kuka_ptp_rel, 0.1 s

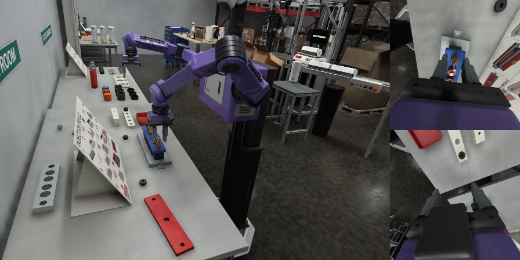R joints 147 86 45 98 -40 -127 -21, 437 -498 230, 0 0 -100, 97 -22 0, 76. L joints 134 28 40 118 -46 -63 -9, 427 128 120, 1 0 -100, 100 0 1, 35. Torso joints 782. Base. Camera 677 1049 635, -37 -82 -44, -92 37 8

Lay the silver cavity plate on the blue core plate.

R: PTP_REL {A1 -0.01, A2 -3.27, A3 -0.24, A4 -1.47, A5 1.93, A6 0.84, A7 3.88}
L: PTP_REL {A1 2.52, A2 4.35, A3 -2.10, A4 1.33, A5 -0.10, A6 -2.36, A7 -1.85}
